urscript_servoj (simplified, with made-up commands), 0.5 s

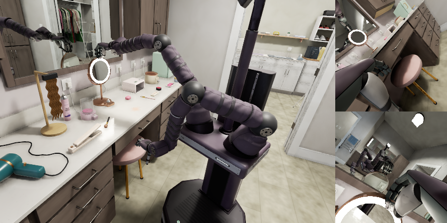R joints 41 18 -36 74 -24 -1 29, 275 -972 1196, 16 -55 -82, 23 -78 58, 1, tips 16 37 136, 20 51 139, 3 56 140, -13 55 136, -27 58 121. L joints -48 79 0 109 -49 -44 -13, 309 -343 707, 2 -39 -92, 30 88 -36, 114, tips 15 24 137, 21 -109 141, 4 -109 140, -13 -110 136, -28 -108 120. Torso joints 524. Camera 897 398 1474, -65 -63 -44, -72 69 8
right: servoj([0.7149, 0.3214, -0.6211, 1.2958, -0.4165, -0.0215, 0.5055])
right: rq_move(253)
right: set_thumb([0.016, 0.037, 0.136])
right: set_index([0.020, 0.051, 0.139])
right: set_middle([0.003, 0.056, 0.140])
right: set_ring([-0.013, 0.055, 0.136])
right: set_little([-0.027, 0.058, 0.121])
left: servoj([-0.8400, 1.3761, 0.0011, 1.9102, -0.8608, -0.7736, -0.2343])
left: rq_move(0)
left: set_thumb([0.015, 0.024, 0.137])
left: set_index([0.021, -0.109, 0.141])
left: set_middle([0.004, -0.109, 0.140])
left: set_ring([-0.013, -0.110, 0.136])
left: set_little([-0.028, -0.108, 0.120])
set_torso([0.524])

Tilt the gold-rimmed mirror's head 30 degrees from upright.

right: servoj([1.2004, 0.5232, 0.0911, 0.7569, -0.4522, 0.4812, 0.2982])
right: rq_move(233)
right: set_thumb([0.015, 0.028, 0.140])
right: set_index([0.021, 0.056, 0.141])
right: set_middle([0.004, 0.055, 0.140])
right: set_ring([-0.013, 0.056, 0.136])
left: servoj([-0.8397, 1.3755, 0.0013, 1.9101, -0.8621, -0.7729, -0.2331])
left: set_little([-0.028, -0.111, 0.118])
